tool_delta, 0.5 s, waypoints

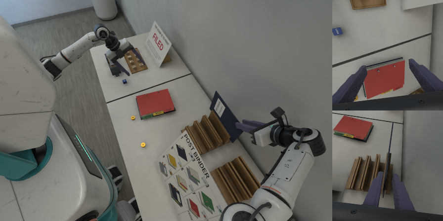R 311 630 309, -26 77 59, 92 0 40, 23. L -186 701 711, 46 89 -1, 83 -43 35, 102. Base. Camera 887, -1 86 51, 100 1 0

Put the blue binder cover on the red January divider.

R500500527500500500499 L500500500 B500500500
